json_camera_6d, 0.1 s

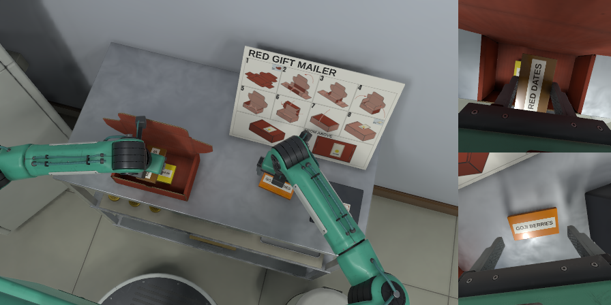R 142 77 1251, -1 35 94, 91 40 -14, 110. L -214 28 1222, 6 10 99, 96 25 -9, 55. Base. Camera 1263, 1 -35 -94
{"right": {"position": [0.142, 0.077, 1.251], "rotation": [0.425, -0.847, 0.321, 0.905, 0.401, -0.140], "gripper": 0.110}, "left": {"position": [-0.214, 0.028, 1.222], "rotation": [0.262, -0.962, 0.076, 0.963, 0.255, -0.087], "gripper": 0.055}, "base": [0.000, 0.000, 0.000]}

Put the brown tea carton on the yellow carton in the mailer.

{"right": {"position": [0.142, 0.081, 1.267], "rotation": [0.425, -0.846, 0.321, 0.905, 0.401, -0.140], "gripper": 0.110}, "left": {"position": [-0.212, 0.030, 1.238], "rotation": [0.258, -0.963, 0.077, 0.964, 0.251, -0.085], "gripper": 0.054}, "base": [0.000, 0.000, 0.000]}
